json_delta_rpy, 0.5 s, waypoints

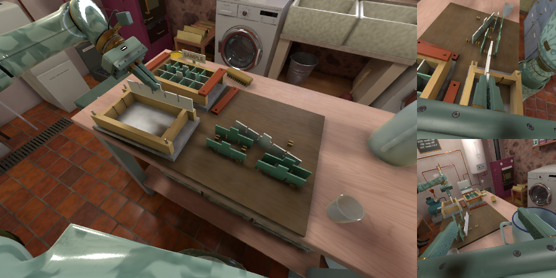R 422 -484 275, 58 80 -13, 81 -59 0, 110. L 512 251 170, -15 -75 -64, -98 20 0, 2. Base. Camera 155 16 461, 58 13 -81, 22 -97 0

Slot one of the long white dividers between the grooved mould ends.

{"right": {"position": {"x": -0.1, "y": -0.1, "z": -0.4}, "rotation": {"roll": -0.2, "pitch": 0.2, "yaw": 0.4}}, "left": {"position": {"x": -3.5, "y": 53.4, "z": -19.7}, "rotation": {"roll": 0.0, "pitch": 0.0, "yaw": 0.3}, "grip": 0.00}}
